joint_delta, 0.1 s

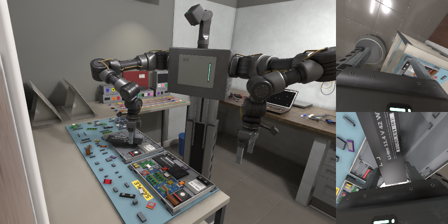R joints 82 38 -113 125 -71 -24 60, 383 -255 67, 4 -2 -100, -90 -43 -3, 69. L joints 106 51 -125 129 -66 -6 -122, 398 338 159, 0 0 -100, 97 -26 0, 110. Torso joints 822. Base. Camera 1182 363 570, -85 -42 -32, -46 89 5

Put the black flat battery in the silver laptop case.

R489521497546489482709492 B500500500
